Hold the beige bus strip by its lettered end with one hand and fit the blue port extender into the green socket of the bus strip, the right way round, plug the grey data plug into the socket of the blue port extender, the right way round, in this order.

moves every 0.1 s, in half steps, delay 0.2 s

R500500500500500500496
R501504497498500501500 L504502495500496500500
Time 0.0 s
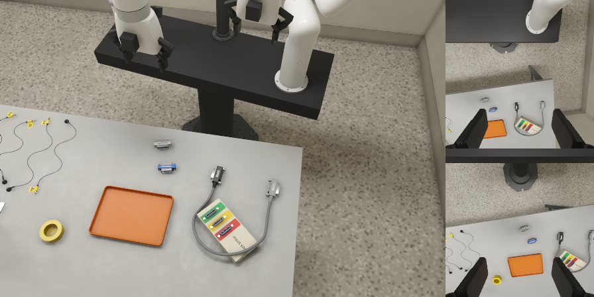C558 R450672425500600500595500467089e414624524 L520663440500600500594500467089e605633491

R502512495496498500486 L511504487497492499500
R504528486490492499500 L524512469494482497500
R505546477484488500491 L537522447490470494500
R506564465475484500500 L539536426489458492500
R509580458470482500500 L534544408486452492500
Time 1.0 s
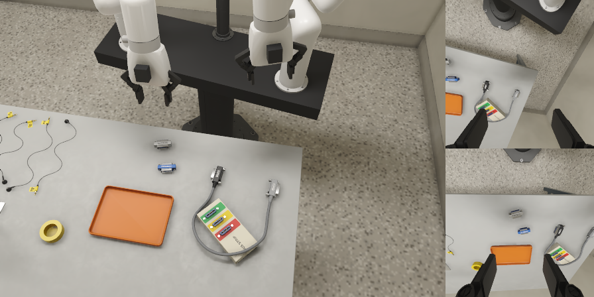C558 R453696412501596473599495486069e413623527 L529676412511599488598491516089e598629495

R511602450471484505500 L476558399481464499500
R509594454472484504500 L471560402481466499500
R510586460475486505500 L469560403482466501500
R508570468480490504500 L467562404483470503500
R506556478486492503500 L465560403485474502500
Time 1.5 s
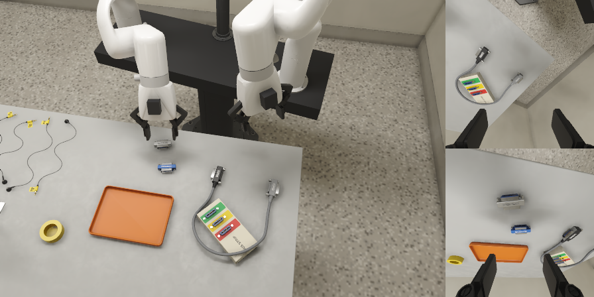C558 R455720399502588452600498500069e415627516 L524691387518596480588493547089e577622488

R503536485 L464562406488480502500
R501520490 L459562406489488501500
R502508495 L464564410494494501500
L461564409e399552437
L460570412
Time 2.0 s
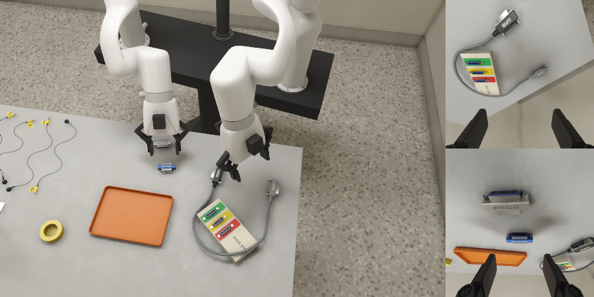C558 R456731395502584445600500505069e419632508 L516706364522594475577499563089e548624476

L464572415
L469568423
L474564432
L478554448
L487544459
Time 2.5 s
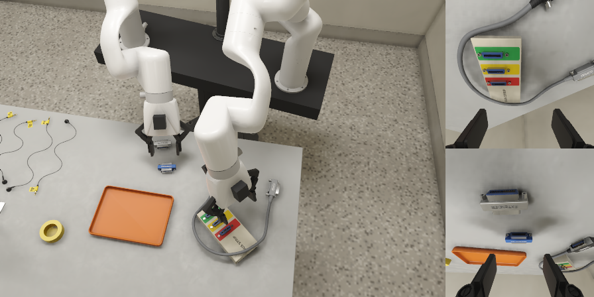C558 R456731395502584445600500505069e419632508 L508723343522594475577499564089e528639459

L490532474
L494518485
L496508493
L499502498498500501500
hold
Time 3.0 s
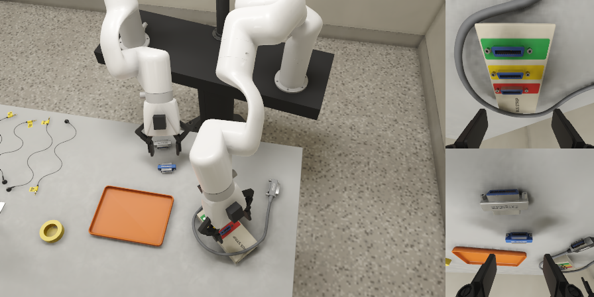C558 R456731395502584445600500505069e419632508 L505731335522594474577499563089e524649450

hold
hold
R501508497 L502508499
R501518493 L501518497
R500534488 L503536494
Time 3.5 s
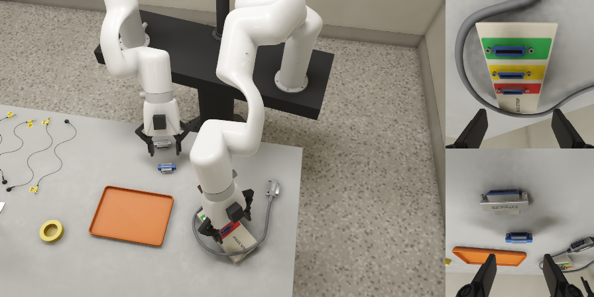C558 R456731395502584445600500505069e419632508 L505732335522594473577500563089e524648450

R498544485 L503548494
R500544484 L503546494
R499536487 L504540495e489520492
R501520490 L502524495
R500514496 L501514497
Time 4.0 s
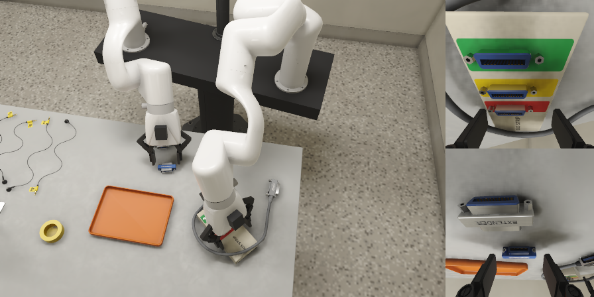C558 R456740391502584445600500504069e421637502 L506741334522594474577500563089e523652447

L499506498
R497502499500500500460 L500502500500500500460
R500500500500500500460 L500502500500500500460
R501500502500500500460 L500500500500500500460
R500500500500500500460 L501500502500500500460
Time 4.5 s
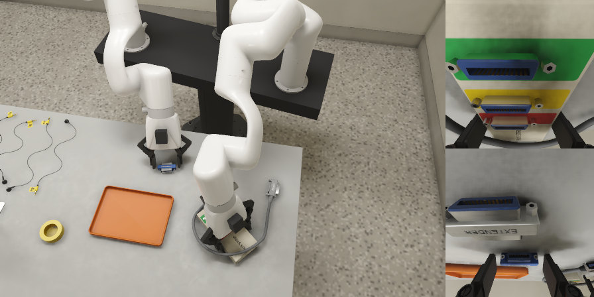C558 R456743390502584445600500505065e422639500 L506744334522594474577500563086e521654447

R500500500500500500490 L501500502500500500490
R499500498500500500490 L500500500500500500490
R500500500500500500490 L500500500500500500490
R500496500501504497500 L501498502503500501500
R502492499501506490500 L504494507507500505500
R503486496503512480500 L509490516512500509500
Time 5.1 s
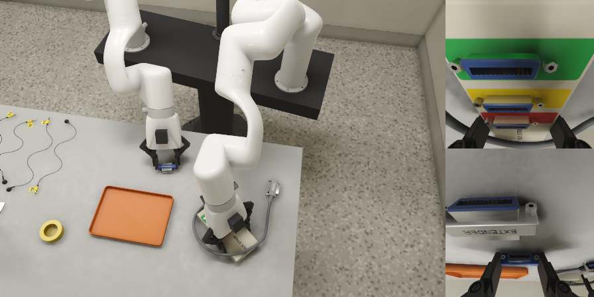C558 R456743390502584445600500504054e422639500 L506744334521594473577500563079e521654447

R501484497507518471500 L512484525514500513500
R503486498510526460500 L514480538513500511500
R503486496512530452500 L510472547512498509500
R503490496516532450500 L509468554506494503500
R502490495516534450500 L508466555500488500500
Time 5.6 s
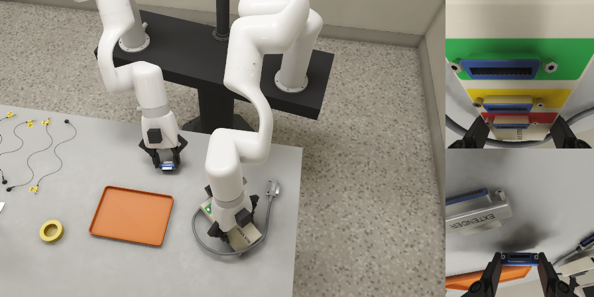C558 R457739390513585449597477488054e416638499 L508741340514597482578500563079e526649447

R505492497519532451500 L502470549495478496500
R503494496521532452500 L503476539497468495500
R502496495521528456500 L503486526497468495500
R502496495519524464500 L502490515498476497500
R503496496513516474500 L501496506499486498500
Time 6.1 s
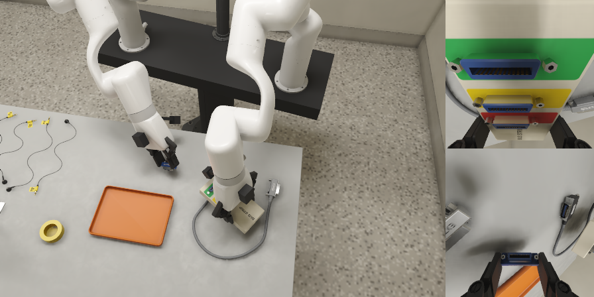C558 R457737389535582455572446456054e401640496 L510734352518597484565500576079e528640457

R501496497509510483500
hold
hold
R500502500500500500500
hold
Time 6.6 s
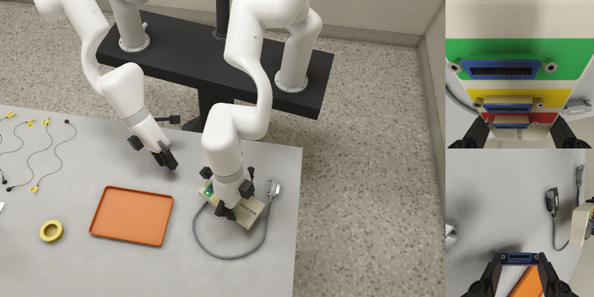C558 R458736388544580458557439444054e393644494 L510733353521597485558500581079e527640458

L498498501
hold
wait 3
R500500500504504495500 L497498504500494500500
R500498500508508489500 L498496508500484500500
R501498497516514480500e481512495 L496494518501466497500e482508508
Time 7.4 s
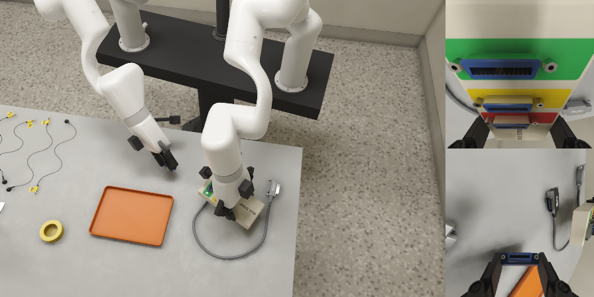C558 R458737388544580458557439444054e393644494 L510733353521597485559500581079e527640458

R503500496525522468500e472520490 L497492527500450496500
R504500495533526461500 L493494533498436492500
R502502495539528458500 L491494537498428492500
R503500494542528456500 L488498541500424491500
R504502495545528457500 L488498543501424493500
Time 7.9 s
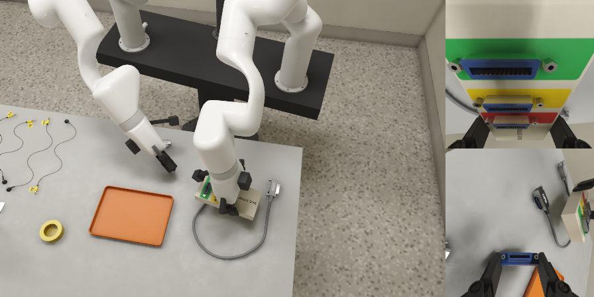C558 R458737388554576465535441427054e388647492 L509732358527596492529500596079e523642460

R504504495548528459500 L485498543502424495500
R503506494549526461500 L484500545503424496500e482522492
R504510495549522464500 L482500542503422498500e485518494
R503514496546520468500 L480500546503422501500
R503518496538514474500 L480500543503422501500
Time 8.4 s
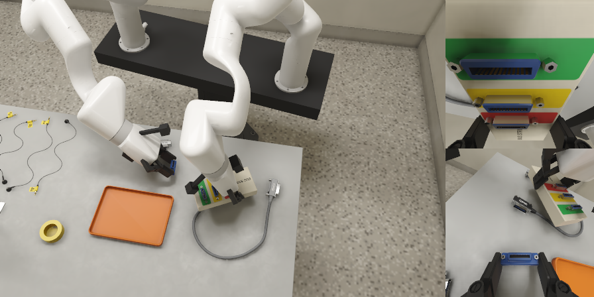C558 R459737386573565477497470405054e380657488 L506732368532594512463501593079e518646460

R503520498527510483500 L479498544501424502500
R501518497514504492500 L478500542500424500500
R502510499505502497500 L477500545500424500500e502486520
R502504499 L474500544500424500500e501482527
R500502500500500500513 L474498544501424502500e506476531
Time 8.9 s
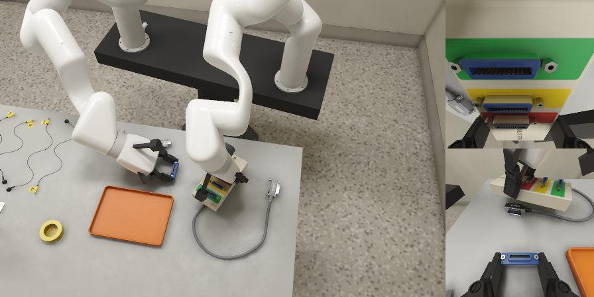C558 R460742386582555486483500402054e379665484 L500732380517594530413500549079e517646460

R501502502500500500500 L475498541500422500500e510472535
L475502541500422500500e513470541
L472500541498424501500e515468547
R499498498 L475498534498424501500
R496496500 L475500534500424500500
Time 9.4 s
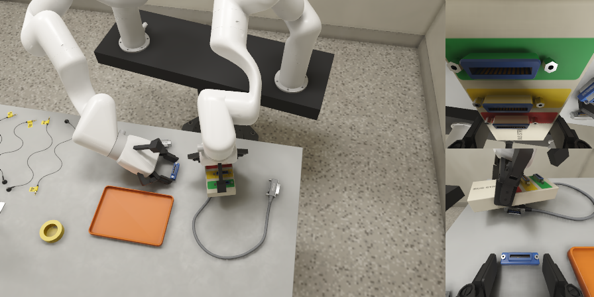C558 R460742385582555486482501402067e379665484 L494733391495594534401501484079e519641468

R491492500 L474502535500424500500
R481484503 L474504535500424500500e524472555
R473474506 L475506530498424501500e520476557
R465466510 L474514528500428500500
R462464519500500500506 L474520528500432500500
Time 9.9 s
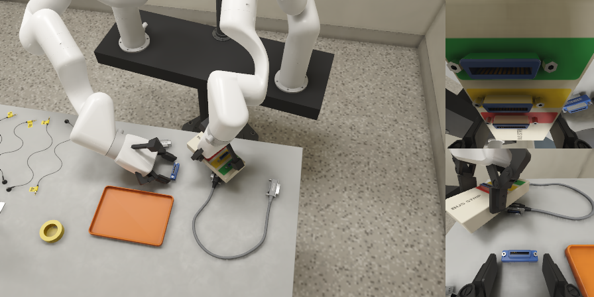C558 R458741386582555486482501402067e378664485 L487733399474594523433500426079e524633481

R469462531 L473528526499446498500
R473462542501498502509 L475532521499462498500
R479464553502498503500 L480534513499478498500
R489466559500498504505 L487532510
R499474564 L496520505
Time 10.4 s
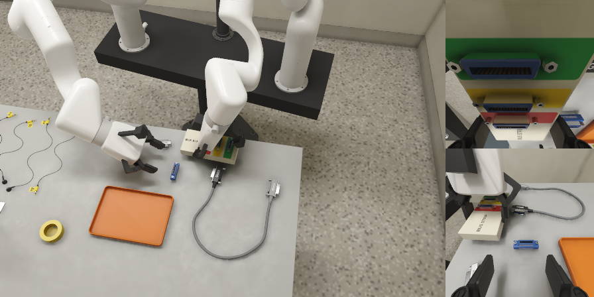C558 R450732392582555485482501402079e373656493 L481739406466594507479500402079e526631491

R503476563499498503504 L500510500
R505480559 L500502500
R510482551502498503500 L500504500500500500510
R508492539
R504494520 L500500500
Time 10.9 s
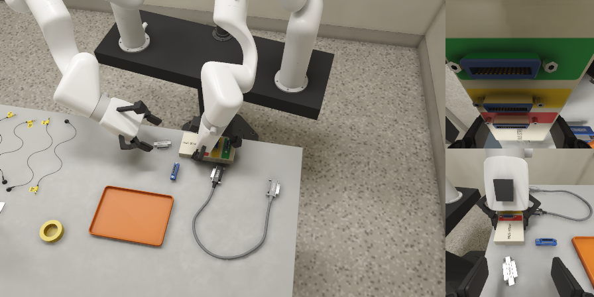C558 R449725407581558486483499401088e372644505 L479744407466594506483500401079e523633491

R503498510500500500500 L502494499
R501498502 L502486499
L503476498
L501464493500500500495
L496456480e506496503
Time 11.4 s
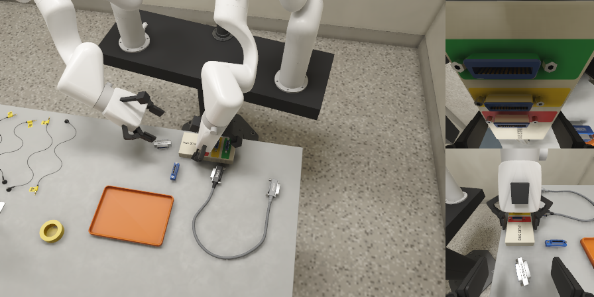C558 R451723412580559486483500401088e373641509 L480743407466594506483500401089e524632491

L484454468500500500489
L472462454
R500500500 L463468441500502500494
L456482437
L455488440500502500496
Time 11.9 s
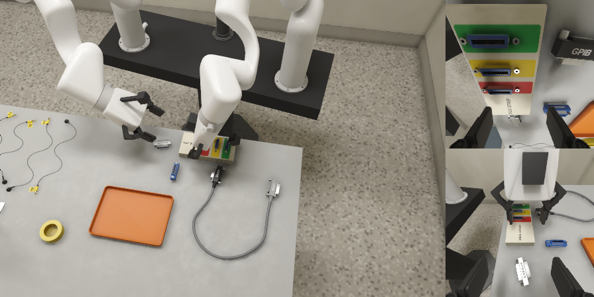C558 R450723412580559486483500401088e372641509 L477733401466594505484500401078e524632491

L464496447
L468498454
L477502467
L487502480
L495500491
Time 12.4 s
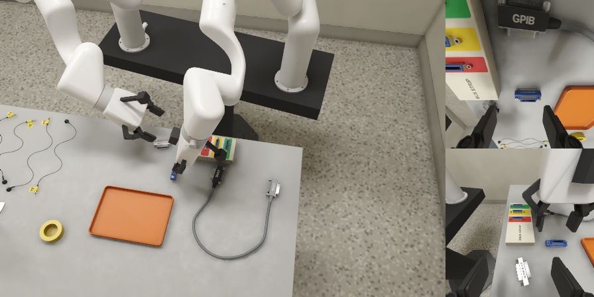C558 R450724412580559486483500401088e373641509 L467730387467594506482500402068e515640481

hold
hold
L500500500500502500500
hold
hold
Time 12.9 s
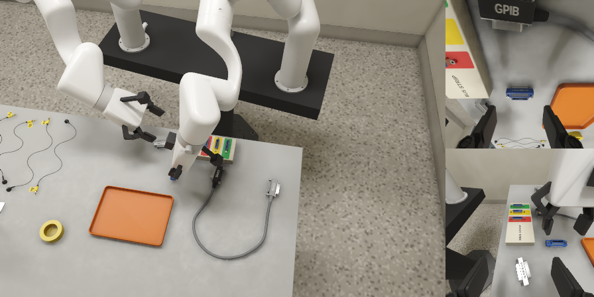C558 R450724412580559486483500401088e372641509 L465730384466594506482500402068e514642478

L498506501
L497512502e490508503
L494526501
L492536502
L491542500
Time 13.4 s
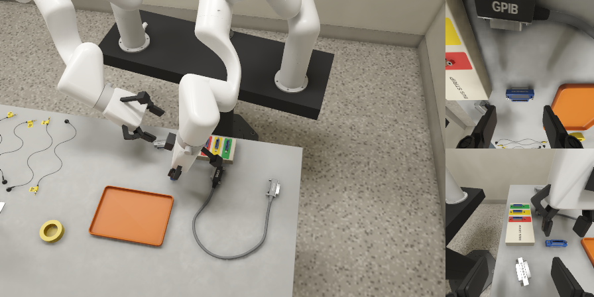C558 R450724412580559486483500401088e372641509 L465732384467594507481500402068e513642478

L490542503
L490534503
L496526500
L497516499
L498510501
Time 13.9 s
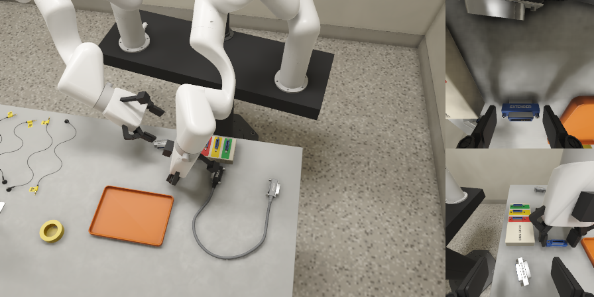C558 R450724412580559486483500401088e373641509 L462741385467594507481501402068e510646477

hold
hold
L500500500500500500460
L500500500500500500460
L500500500500500500460
L500500500500500500460
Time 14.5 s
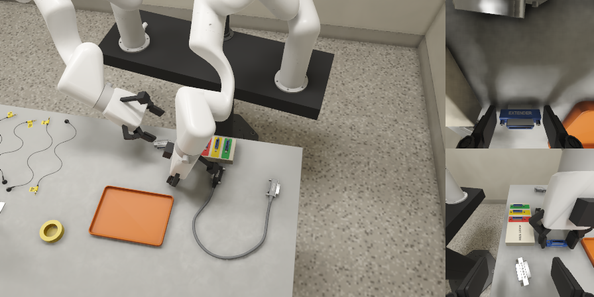C558 R450724412580559486483500401088e372641509 L462743385467594507481500402068e509647477

L500500500500500500490
L500500500500500500490
L500498500500500500490
R506504499 L504492503
R517508497 L510480506
R536516494 L527462512
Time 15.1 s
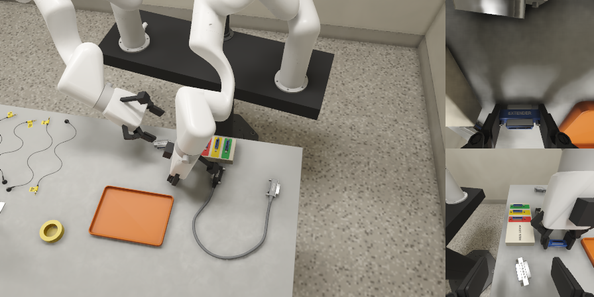C558 R450724412580559486483500401088e372641509 L462743385467594507481500402054e509647476

R548524492 L547448522e534458532
R559530490 L567442534500498500500e549446544
R562532488 L583446546e566440548
R558536489 L598458549e580440545
R550540491 L602474551502498499500e585446542
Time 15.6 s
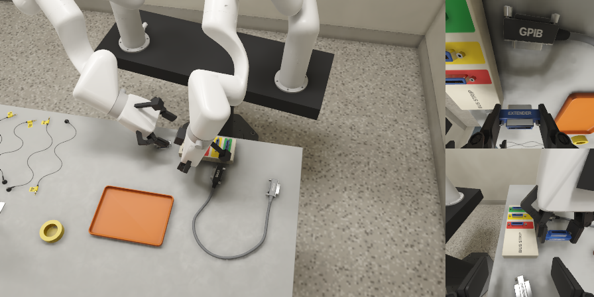C558 R461729410580559487484500401088e374644503 L473732391466594506482499402054e516639483

R540542494 L598496553e573458537
R531540494 L590514551
R521536497 L571524538
R517528497 L552526528
R511518499 L529520516
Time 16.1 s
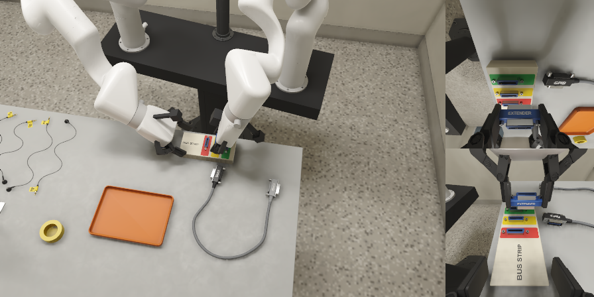C558 R472739408580559487483500401088e378651494 L496729403466594505484499401054e534627493

R504510500 L516512507
L505504502
R503502501 L503502501
hold
hold
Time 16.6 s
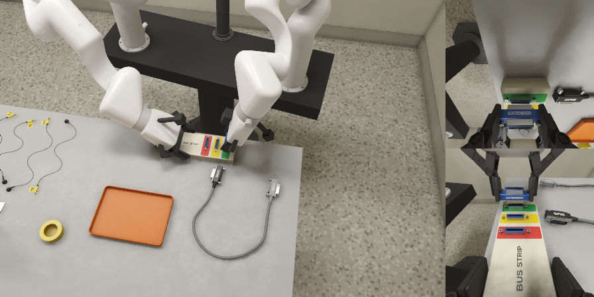C558 R474742408580559486483500401088e379654491 L502733406466594506483500401054e536626495

hold
R499498498500500500460
R499498498500500500460
R499500498500500500460
R500500500500500500490
R500500500500500500490
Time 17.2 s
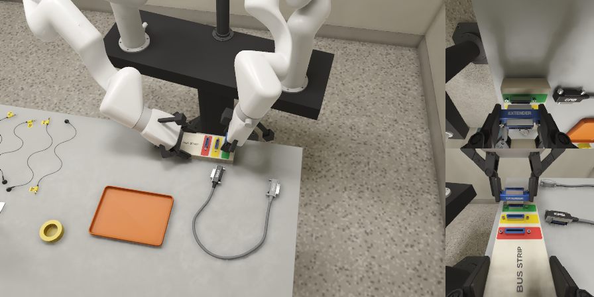C558 R474742408580559486483500401080e379654491 L502733406466594506483500401054e536626495

R500500500500500500490
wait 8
L499502498
L499506498
L499510498498498501500
L500512500
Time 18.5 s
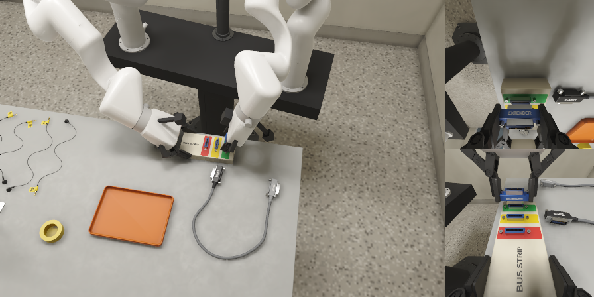C558 R474742408580559486483500401079e379654491 L502733405466594506483500401054e536626495

L499516503
L501516502
L500516504502500499500
L500516504
hold
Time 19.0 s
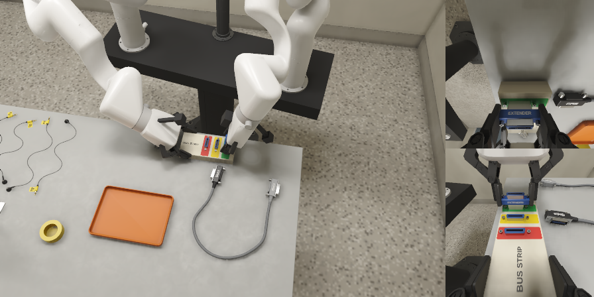C558 R474742408580559486483500401079e379654491 L502735405465594505484499401054e536626494

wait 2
L502510503
L501506502500500500510
L500502500500500500509
L500500500
L496486497
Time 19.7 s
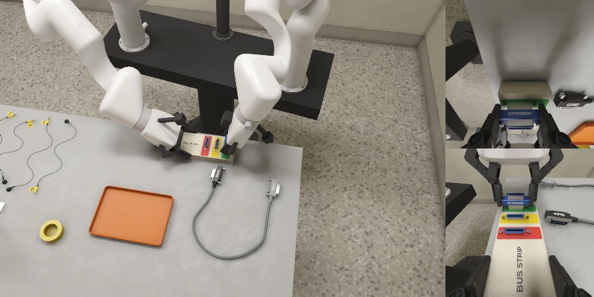C558 R474742408580559486483500401079e379654491 L502736405466594505484500401058e536626493

L496478500
L491462500
L490456503
L491466500
L498486501
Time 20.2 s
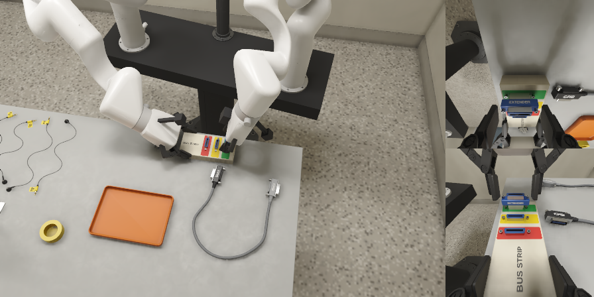C558 R474742408580559486483500401079e379654491 L501730405466594505484499401063e536626496

hold
hold
hold
L500500500500500500460
L500500500500500500460
L500500500500500500460
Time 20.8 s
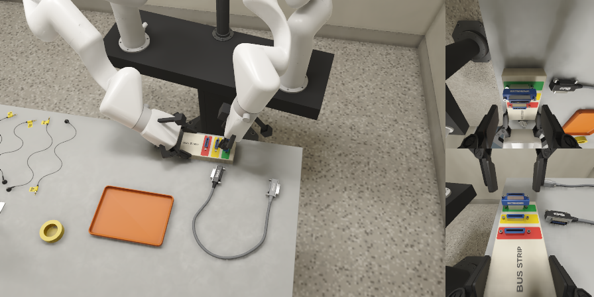C558 R474742408580559486483500401079e379654491 L500727405466594505484500401063e535627499

L500500500500500500460
L500500500500500500464
hold
hold
hold
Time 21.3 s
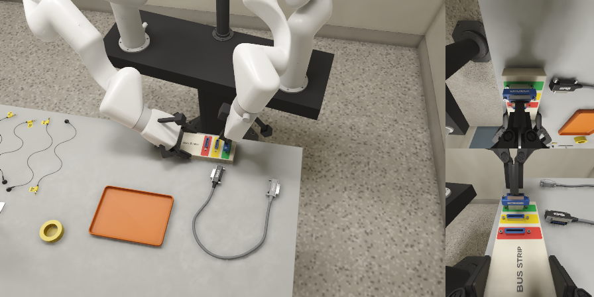C558 R474742408580559486483500401079e379654491 L500727405466594505484500401000e535627499

L500502500
L500504500
L500506500
L501510502e508496493
L499512503
L499514503
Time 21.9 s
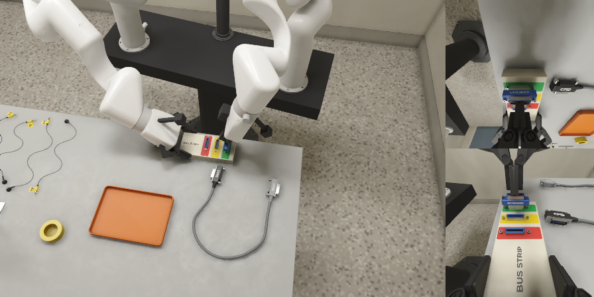C558 R474742408580559486483500401079e379654491 L500728405466594505484500401000e535627498

hold
hold
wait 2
L501514506
L502518508
L503524510
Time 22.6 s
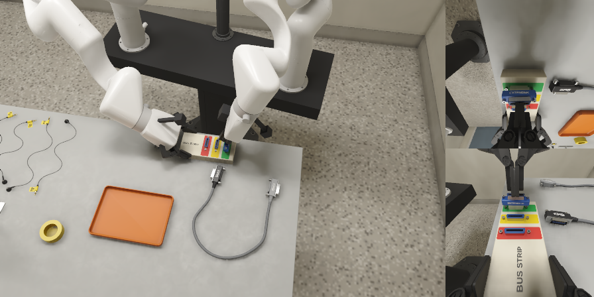C558 R474742408580559486483500401079e379654491 L500728405466594505484499401000e536626498

L501528511503502498500
L501532513
L499534514
hold
hold
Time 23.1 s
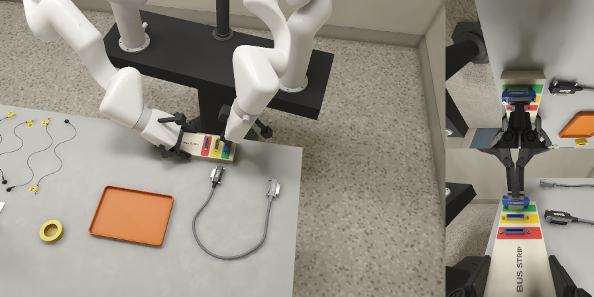C558 R474742408580559486483500401079e379654491 L501729405467594505484499401000e536626497

hold
L498530513
L498526513503500501500
L499518510
L498512508501500502500
L497510506
L497508506
